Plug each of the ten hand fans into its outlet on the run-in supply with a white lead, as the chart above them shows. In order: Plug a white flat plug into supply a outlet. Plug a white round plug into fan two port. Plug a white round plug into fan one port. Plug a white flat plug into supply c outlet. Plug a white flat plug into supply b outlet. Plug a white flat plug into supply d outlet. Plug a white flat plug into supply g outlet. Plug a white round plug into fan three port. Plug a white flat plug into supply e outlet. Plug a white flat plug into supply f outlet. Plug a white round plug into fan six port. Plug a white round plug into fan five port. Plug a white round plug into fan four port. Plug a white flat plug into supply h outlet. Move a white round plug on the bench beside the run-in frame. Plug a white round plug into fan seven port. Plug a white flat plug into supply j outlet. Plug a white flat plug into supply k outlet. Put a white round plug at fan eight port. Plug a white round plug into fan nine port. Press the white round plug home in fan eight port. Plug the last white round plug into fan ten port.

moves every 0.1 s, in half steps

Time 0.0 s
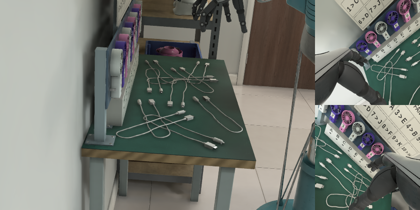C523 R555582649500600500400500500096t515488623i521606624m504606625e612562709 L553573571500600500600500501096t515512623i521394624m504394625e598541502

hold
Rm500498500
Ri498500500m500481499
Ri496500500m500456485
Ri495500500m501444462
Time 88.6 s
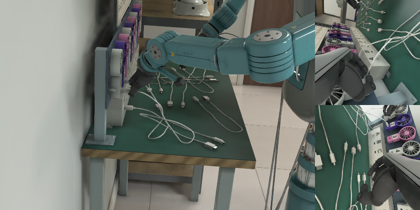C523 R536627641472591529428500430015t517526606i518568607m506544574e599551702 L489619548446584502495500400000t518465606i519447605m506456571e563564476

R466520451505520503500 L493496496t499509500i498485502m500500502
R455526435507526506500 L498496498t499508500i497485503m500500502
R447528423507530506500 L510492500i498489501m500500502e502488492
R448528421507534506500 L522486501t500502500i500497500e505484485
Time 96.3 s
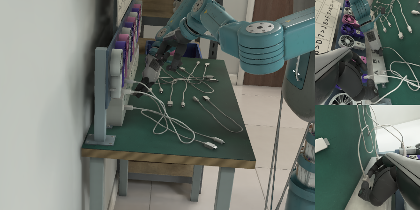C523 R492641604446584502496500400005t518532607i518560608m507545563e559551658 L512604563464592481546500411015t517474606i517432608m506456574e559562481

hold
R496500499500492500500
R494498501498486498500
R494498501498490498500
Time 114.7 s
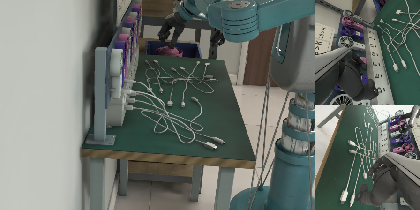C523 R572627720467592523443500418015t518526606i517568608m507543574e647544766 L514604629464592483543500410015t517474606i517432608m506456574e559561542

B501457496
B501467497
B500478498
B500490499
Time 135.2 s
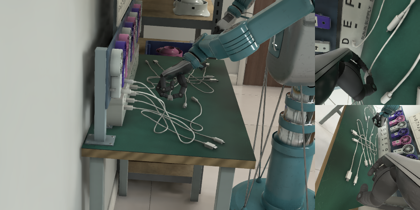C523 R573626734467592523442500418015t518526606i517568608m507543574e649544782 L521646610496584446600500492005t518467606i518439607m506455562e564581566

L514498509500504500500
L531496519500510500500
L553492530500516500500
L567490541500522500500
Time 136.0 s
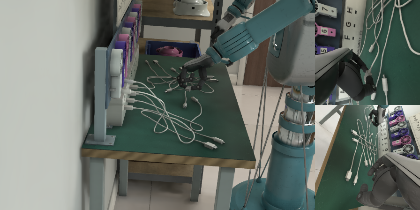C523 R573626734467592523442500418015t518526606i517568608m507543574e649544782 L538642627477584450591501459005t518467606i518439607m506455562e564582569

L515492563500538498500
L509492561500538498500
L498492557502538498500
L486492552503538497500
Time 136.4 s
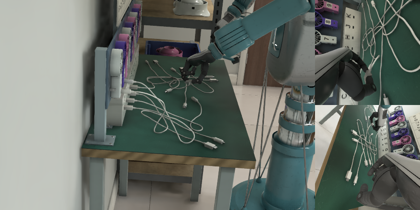C523 R573626734467592523442500418015t518526606i517568608m507543574e649544782 L538641640465584459576500435005t518467606i519439607m506455562e562580573

L477494550505538495500t501490495i502510495e483472504
L471494549505536495500t501487493i502512493e481468502
L467494548505536495500t501485492i502514492
L465492550505538495500t501483490i502516490
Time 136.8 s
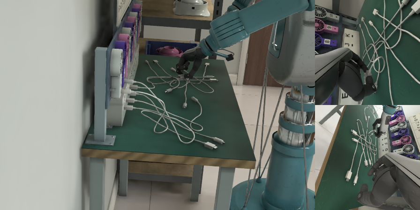C523 R573626734467592523442500418015t518526606i517568608m507543574e649544782 L532640651459587472556499417005t517467606i518439607m506455562e559575575

L460494544503540495500t502481489i504518489
L453496539503540497500t502479487i504520487
L446500531502538498500
L439502526500538502500t503478486i504521486e484464515
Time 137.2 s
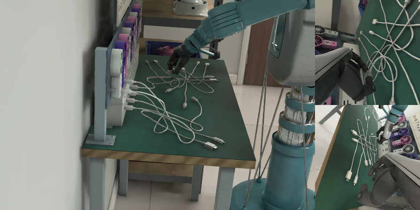C523 R573626734467592523442500418015t518526606i517568608m507543574e649544782 L521639659454588485530499405005t517467606i519439608m506455562e556568576

L434502520499536504500e483460523
L433504518501536504500e485462530
L427510515501534506500
L422512510500532508500
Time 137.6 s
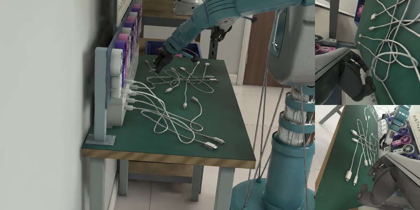C523 R573626734467592523442500418015t518526606i517568608m507543574e649544782 L506641663448585497504499400004t517466606i519439608m506455562e553560583

L433510506501522506500
L446502504501512504500
L467500503t504479488i504520487
L481498502t503483491i502517490m500499499
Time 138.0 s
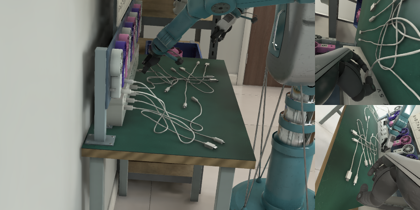C523 R573626734467592523442500418015t518526606i517568608m507543574e649544782 L495641664446584502496499400004t517467606i518439608m506455562e551554594

L492500500500500500500t503487493i502513492m500499498
Lt502490495i502511494m500499499
hold
Lm500500501
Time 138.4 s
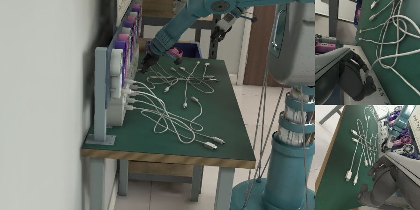C523 R573626734467592523442500418015t518526606i517568608m507543574e649544782 L495641664446584502496500400005t518467607i519439608m506454561e551554596

hold
L500500498504504501500
L498500498506506499500
L495502497504504499500
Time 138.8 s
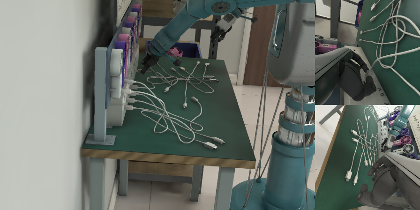C523 R573626734467592523442500418015t518526606i517568608m507543574e649544782 L494641664446584506493502400005t518467607i519439608m506454562e551554595

L492500500
L493500503
L495500503
L494500499
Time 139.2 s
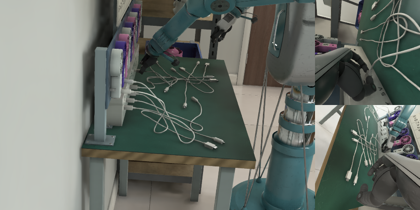C523 R573627734467592523442500418015t518526606i517568608m507543574e649544782 L493642664446584506493502400005t518467607i519439608m506454562e552554597

L491498496
L488498497
L486500499t501487494i501513493m500501501
L484498499t501485492i502514491
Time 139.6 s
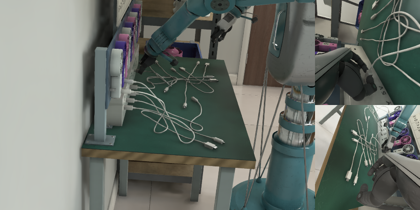C523 R573626734467592523442500418015t518526606i517568608m507543574e649544782 L492642664446584506492503400005t519467606i518440607m506455562e552554599

L480498496t501482491i503516490
L478498497t501480489i504518488e502508509
L478500497t501478487i503520487e503510507
Lt501477486i504520486e502506509
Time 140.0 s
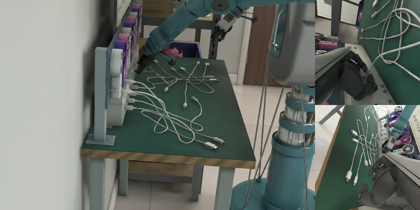C523 R573626734467592523442500418015t518526606i517568608m507543574e649544782 L491641664447584506492503400005t521467606i519440607m506455563e552555601

Lt500477486
hold
hold
L494500499t499488494i502511494
L500500500t501500500i500501500
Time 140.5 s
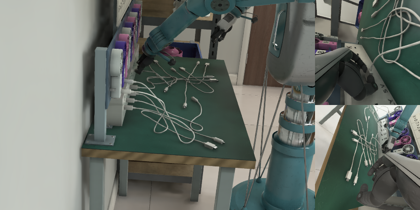C523 R573626734467592523442500418015t518526606i517568608m507543574e649544782 L490641664446584506493502400005t521467606i518440607m506455563e552554601

Lt500501500i500499500
L502502500t500502500i500498500
L510504500500498500500t500503500i500497500
L520504500498498500500t500503500i500497500
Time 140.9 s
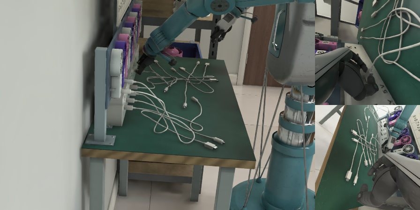C523 R573627734467592523442500418015t518526606i517568608m507543574e649544782 L491642664446584505494502400008t521469606i518438607m506455563e552555599

L525504499498496500500t500503500
L524502501498496500500t499501500m500500502
L516502501498498500500t498500500m500501504
Lt497500500i499499500m500501507
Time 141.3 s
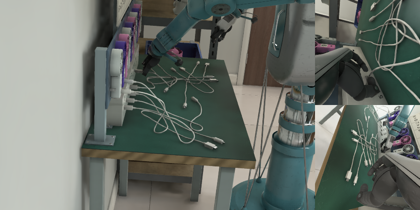C523 R573626734467592523442500418015t518526606i517568608m507543574e649544782 L496642665446584503496501400011t520472606i518436607m506456565e552555595

Lm500501507
Lt498497500i500502501m500500508
Lt499495500i501504501m500500505
Li500505500
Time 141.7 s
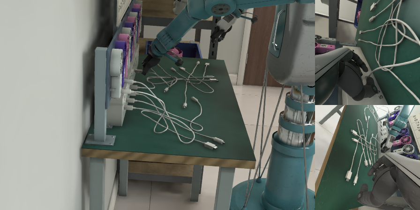C523 R573626734467592523442500418015t518526606i517568608m507543574e649544782 L496642665446584503496501400008t518470606i518437608m506457574e552555595

Lt500497500i501505500
Lt500498500i500504500
Lt500498500
Lt500498500i500502500
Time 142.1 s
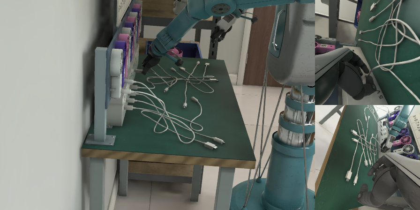C523 R573626734467592523442500418015t518526606i517568608m507543574e649544782 L496642665446584503496501400002t518466607i518442608m506457574e552555595

Lt500497500
Lt500499498i501504498m500500499
Lt500495496i501507496m500500497
Lt501492495i502509495
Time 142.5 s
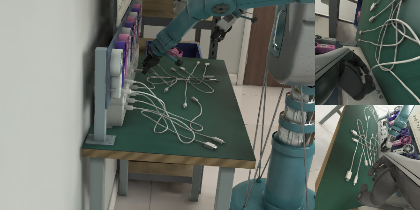C523 R573626734467592523442500418015t518526606i517568608m507543574e649544782 L496642665446584503496501400000t518463605i519445607m506457573e552555595

L497500495t500500501i500497501m500500501
L493500492t500500502i499497502
L491498494i499496502
L491498496i499498501
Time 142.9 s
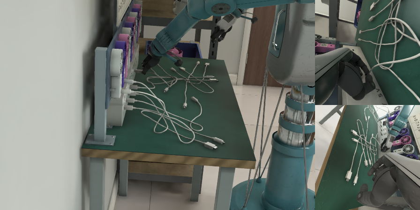C523 R573626734467592523442500418015t518526606i517568608m507543574e649544782 L495642664446584503495501400000t518463606i519443608m506457574e552555595

L486498497
L484498499
Lt498501501
L483498494t497502502
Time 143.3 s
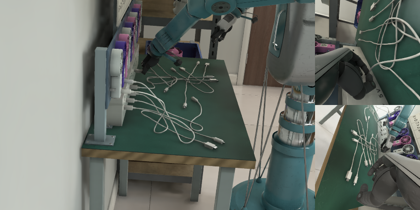C523 R573626734467592523442500418015t518526606i517568608m507543574e649544782 L495642664446584503495501400000t519462606i519443607m506457574e552554596

L481498494
L480498496i499499501
Lt496503502
hold
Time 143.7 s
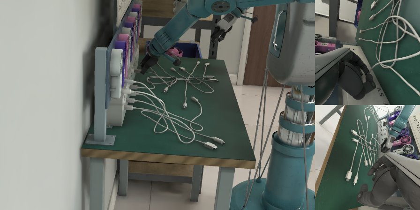C523 R573626734467592523442500418015t518526606i517568608m507543574e649544782 L494642664446584503495501400000t519463606i519443607m506457574e552554597

L487498495t495502502i499498502
Lt495502502
hold
Lt495506501i498494502
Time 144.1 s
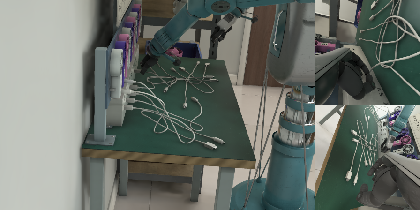C523 R573626734467592523442500418015t518526606i517568608m507543574e649544782 L494642664446584503495501400000t519463607i519444607m506457574e552554597

L488500497t495512501i498487502
L490500498t494516501i497483501
L497500497t494517502
L503498497t494514502i500498499
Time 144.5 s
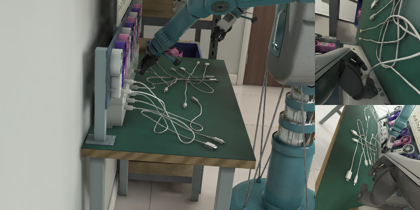C523 R573627734467592523442500418015t518526606i517568608m507543574e649544782 L493642664446584503496500400018t515476607i516428609m506457574e552554597

L516494500t500502500i500503499
L520484500t504495499i501504499
L531480497500498500500t504493499
L541480491500494500500t502498499i500503500
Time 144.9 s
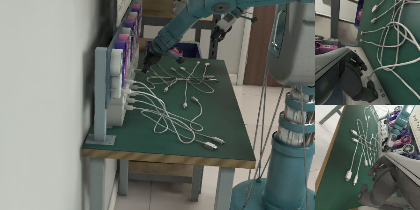C523 R573627734467592523442500418015t518526606i517568608m507543574e649544782 L498639664446584502496500400018t516476607i517431608m506457574e551553591

L543486473500486500500t501497499i500503500
L536490457500476500500t501498500i500503500
L531496443500466500500t501497500
L526498438500462500500t500501500i500502500e518530436
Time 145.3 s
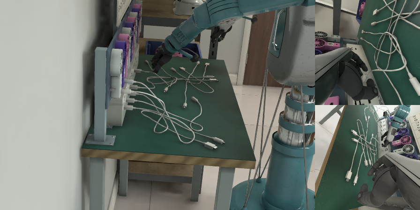C523 R573627734467592523442500418015t518526606i517568608m507543574e649544782 L506637655446584493513500401013t517473606i517434608m506457574e553560575

L526500436500462500500t500496498i501506498m500500498
L526500436500460500500t500501500i500501500m500500501
L527500434500460498500t500496499i500503499m500500499
L526500436500462498500t500500501i499497501m500500501
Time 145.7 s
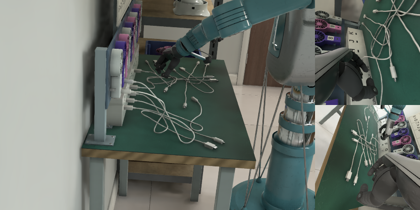C523 R573627734467592523442500418015t518526606i517568608m507543574e649544782 L512637640451584478541501409010t517472606i518437607m506457574e558565564

L526500436500462500500
L526500438498462500500e514510472
L526498438498462500500i500499500e513506476
L526496436500462500500e516506475
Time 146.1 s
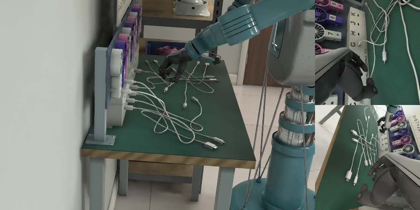C523 R573627734467592523442500418015t518526606i517568608m507543574e649544782 L518636627459585466565500424011t517472606i517435608m506457574e562568557

L527498434500460500500
L526500436498460500500
L526498436498460500500
L529498435500460500500
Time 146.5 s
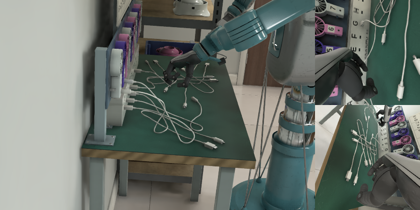C523 R573627734467592523442500418015t518526606i517568608m507543574e649544782 L524636612471585456584500446011t517472606i518435608m506457574e566570551

L528498437500462500500e515504477
L526500436500462498500e515502479
L524498436498462500500e517502479
L526498438498462500500e517504479
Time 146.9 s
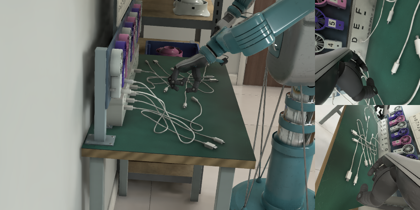C523 R573627734467592523442500418015t518526606i517568608m507543574e649544782 L531635598485585450596501472011t517472606i518435608m506457574e570571546

L526500436500462500500e517502479
L526500436500460500500
L526498436500460500500
L528500437500460500500
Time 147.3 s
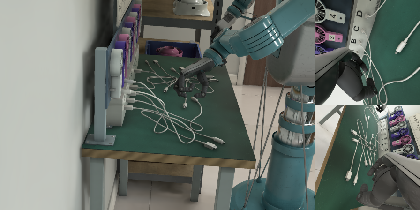C523 R573626734467592523442500418015t518526606i517568608m507543574e649544782 L537635584499585448600501500011t517472606i518435608m506457574e574571541

L529500435500462498500
L527500434500462498500
L527502434500460500500
L526502436498460500500
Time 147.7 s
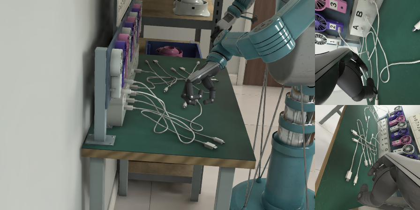C523 R573626734467592523442500418015t518526606i517568608m507543574e649544782 L544635571515586451596500529011t517472606i518435608m506457574e580571535

L526504436498462500500e522488476
L526506436500462500500
L526508438500462500500
L525510440500462500500
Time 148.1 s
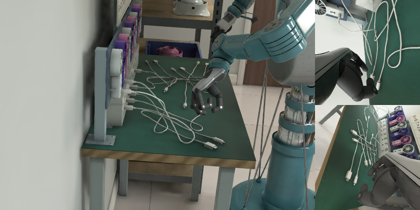C523 R573626734467592523442500418015t518526606i517568608m507543574e649544782 L550636557528586457584500555011t517472606i518435608m506457574e585568529

L523514442500464500500
L523518444500466500500
L518518457500472500500
L512516472500480500500
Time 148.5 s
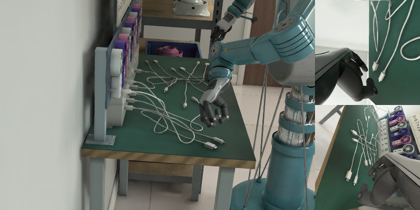C523 R573626734467592523442500418015t518526606i517568608m507543574e649544782 L555640546538586465568500574011t517472606i518435608m506457574e590567526

L505510489
hold
hold
hold
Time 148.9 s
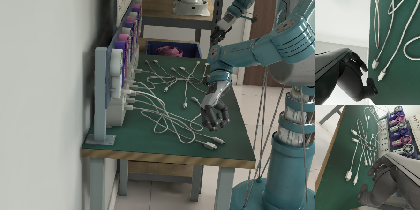C523 R573626734467592523442500418015t518526606i517568608m507543574e649544782 L556641545539586467565500576011t517472606i518435608m506457574e591568526

L502510502497500497500
L501522504495500495500
L501534506495500495500
L501540506495500495500
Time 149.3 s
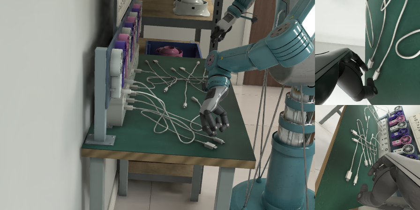C523 R573627734467592523442500418015t518526606i517568608m507543574e649544782 L556646546542583464565500576011t517472606i518435608m506457574e589571528

L503536505495500495500e486518519
L502528502
L500518500
L500512500
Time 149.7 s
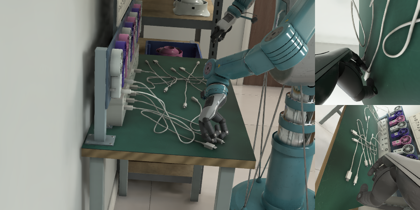C523 R573626734467592523442500418015t518526606i517568608m507543574e649544782 L556652546544582462565501576011t517472606i518435607m506457574e587574531

hold
L500504500
Lt501497500i500502500
Lt501495500i501504500
hold
Li501504501
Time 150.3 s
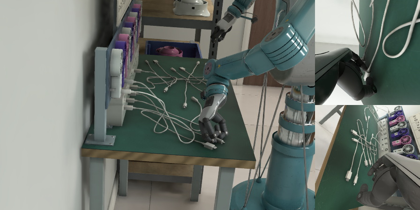C523 R573627734467592523442500418015t518526606i517568608m507543574e649544782 L556652546543582462564501576006t517468606i518437607m506457574e587574531

Li500504501
Li500504501
Lt500498500i500505500
Lt500497500i500505500
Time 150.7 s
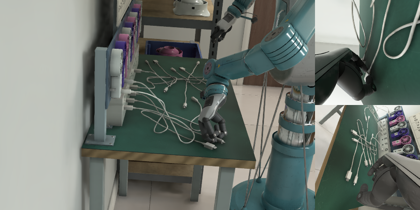C523 R573627734467592523442500418015t518526606i517568608m507543574e649544782 L556651546543582462564501576003t517466606i518440608m506457574e587574531

hold
Lt500501500i500500501
Lt501494496i501507496m500500499
Lt502486491i503515491m500500497
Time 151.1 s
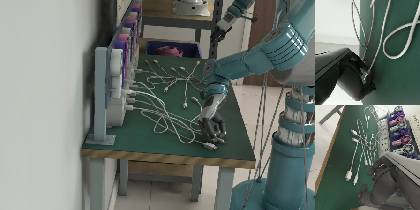C523 R573627734467592523442500418015t518526606i517568608m507543574e649544782 L556652546543582462564501576000t518464605i518442607m507457573e587574531

L502502500t503480487i504520486
L502492500i504519487m500500497
L502480502t503480488i504520487m500500497
L498466502502506500500t502481489i503519488m500500497
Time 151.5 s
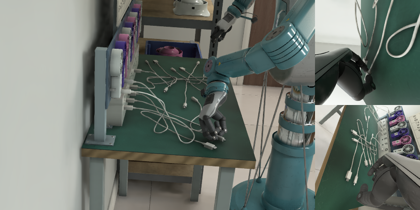C523 R573627734467592523442500418015t518526606i517568608m507543574e649544782 L556649546543582462565501576000t518464606i519442608m507457569e587573531

L491462502502512500500t502485491i503516490m500500497
L483464504503524503500t501488493i502512493m500500497
L476466507507532506500t501491495i502510494m500500497
L474468507509536506500m500500497
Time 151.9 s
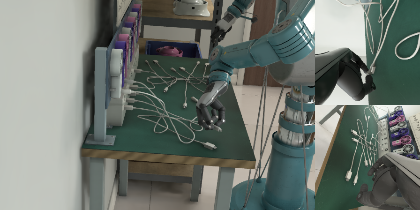C523 R573627734467592523442500418015t518526606i517568608m507543574e649544782 L552641547533585459578500563000t518464606i519443608m507457566e589568527

L474470509509538506500m500500497
L473472510509538506500
L471472512509538506500
L470472514509538504500m500498499
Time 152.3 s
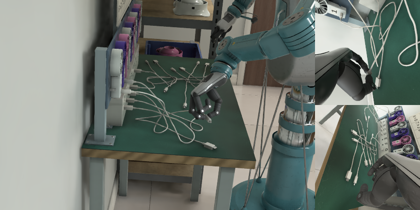C523 R573626734467592523442500418015t518526606i517568608m507543574e649544782 L546636549519588457591500541000t518464606i520443608m507457563e593562522

L472474516509538504500
L472476516510538502500
L471476518510536502500
L471478520508536502500
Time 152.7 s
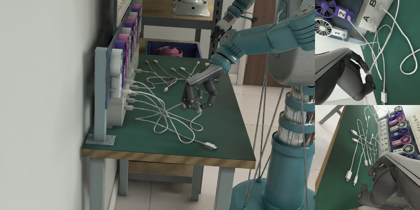C523 R573626734467592523442500418015t518526606i517568608m507543574e649544782 L539630553504591460599500511000t518464606i520443608m507455562e598557519

L471480522508538502500
L471480522508538500500
L473480523508538500500t501490494i501511493
L472482525506538499500t501491495i501510494
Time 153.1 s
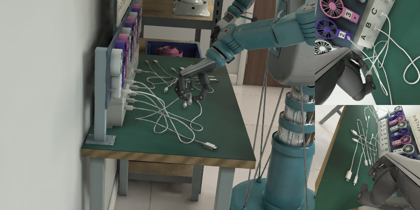C523 R573626734467592523442500418015t518526606i517568608m507543574e649544782 L532626558494593465599500483001t518464606i520443608m507455562e601553517

L470484526506538499500
L469486528504538499500
L471488528502538498500
L471488530502538498500t501489494i500512492e487490503
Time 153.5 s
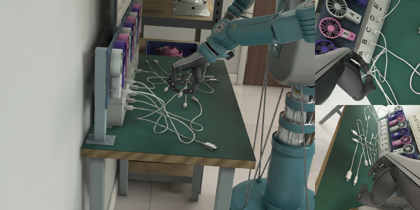C523 R573626734467592523442500418015t518526606i517568608m507543574e649544782 L525623564486594470590500456000t518464606i521443608m507455562e600552517

L471488528502538500500t501490495i500511493
L471488530502538500500
L471492530500540500500t503488493i497512491
L469492530498540502500t503490495i501509494
